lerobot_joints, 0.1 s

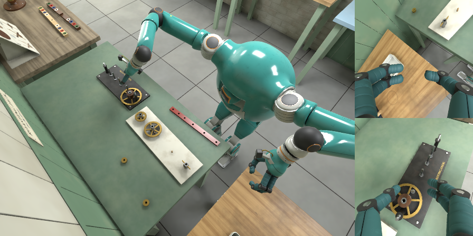R joints 98 96 -58 119 -110 100 10, 510 -429 133, 33 -46 -82, -82 -58 -1, 55, tips 0 -37 146, 12 36 147, -12 36 147. L joints 105 120 -47 130 -73 75 -96, 433 339 232, 53 -8 -84, -67 -66 -35, 38, tips 0 28 130, 12 -27 130, -12 -27 130. Torso joints 379. Base. Camera 744 322 956, -31 -40 -86, -79 62 0
{"right_j1.pos": 98.1, "right_j2.pos": 96.1, "right_j3.pos": -58.0, "right_j4.pos": 119.0, "right_j5.pos": -109.8, "right_j6.pos": 99.9, "right_j7.pos": 10.0, "right_grip.pos": 44, "right_thumb_x.pos": 0.0, "right_thumb_y.pos": -36.8, "right_thumb_z.pos": 145.6, "right_index_x.pos": 11.5, "right_index_y.pos": 35.6, "right_index_z.pos": 146.6, "right_middle_x.pos": -11.5, "right_middle_y.pos": 35.6, "right_middle_z.pos": 146.5, "left_j1.pos": 104.7, "left_j2.pos": 120.5, "left_j3.pos": -47.5, "left_j4.pos": 129.7, "left_j5.pos": -72.7, "left_j6.pos": 74.9, "left_j7.pos": -96.5, "left_grip.pos": 30, "left_thumb_x.pos": 0.0, "left_thumb_y.pos": 28.2, "left_thumb_z.pos": 129.5, "left_index_x.pos": 11.5, "left_index_y.pos": -26.7, "left_index_z.pos": 130.5, "left_middle_x.pos": -11.5, "left_middle_y.pos": -26.7, "left_middle_z.pos": 130.5, "t1.pos": 379.2, "forward.pos": 0.0, "left.pos": 0.0, "turn_left.pos": 0.0}

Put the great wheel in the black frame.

{"right_j1.pos": 97.7, "right_j2.pos": 93.1, "right_j3.pos": -58.5, "right_j4.pos": 119.9, "right_j5.pos": -111.0, "right_j6.pos": 101.5, "right_j7.pos": 13.6, "right_grip.pos": 44, "right_thumb_x.pos": 0.0, "right_thumb_y.pos": -36.6, "right_thumb_z.pos": 145.5, "right_index_x.pos": 11.5, "right_index_y.pos": 35.8, "right_index_z.pos": 146.5, "right_middle_x.pos": -11.5, "right_middle_y.pos": 35.7, "right_middle_z.pos": 146.5, "left_j1.pos": 104.6, "left_j2.pos": 120.4, "left_j3.pos": -47.5, "left_j4.pos": 129.6, "left_j5.pos": -72.7, "left_j6.pos": 74.9, "left_j7.pos": -96.5, "left_grip.pos": 30, "left_thumb_x.pos": 0.0, "left_thumb_y.pos": 28.0, "left_thumb_z.pos": 129.4, "left_index_x.pos": 11.5, "left_index_y.pos": -26.2, "left_index_z.pos": 130.5, "left_middle_x.pos": -11.5, "left_middle_y.pos": -26.2, "left_middle_z.pos": 130.5, "t1.pos": 379.1, "forward.pos": 0.1, "left.pos": -0.2, "turn_left.pos": 0.0}
